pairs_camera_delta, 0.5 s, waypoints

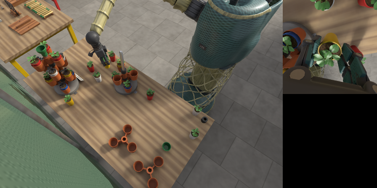R -276 -256 1269, 17 46 87, -28 -83 49, 53. Base. Camera 1129, 0 -50 -86

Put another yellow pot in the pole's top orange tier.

position x=+53 y=+57 z=-154 rotation rx=+0.1 ry=-1.9 rz=-2.9 grip=-1
